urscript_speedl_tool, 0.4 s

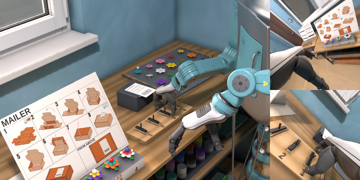R 85 928 1491, 0 100 0, -77 0 64, 42, tips 15 7 124, 15 86 126, 6 43 74. L 131 677 895, 0 100 -1, 100 0 1, 96, tips 15 12 123, 21 -106 124, 4 -106 125. Base. Camera 971, -2 49 87, 100 4 0

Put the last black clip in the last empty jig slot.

speedl(in_tool([0.000, 0.000, -0.039, 0.00, 0.00, 0.00]), a=5) # right
rq_move(142) # right
set_thumb([0.000, 0.000, 0.000]) # right
set_index([0.000, 0.000, 0.000]) # right
set_middle([0.000, 0.000, 0.000]) # right
speedl(in_tool([0.000, 0.000, 0.000, 0.00, 0.00, 0.00]), a=5) # left
rq_move(0) # left
set_thumb([0.000, 0.000, 0.000]) # left
set_index([0.000, 0.000, 0.000]) # left
set_middle([0.000, 0.000, 0.000]) # left
set_base([0.000, 0.000, 0.000])
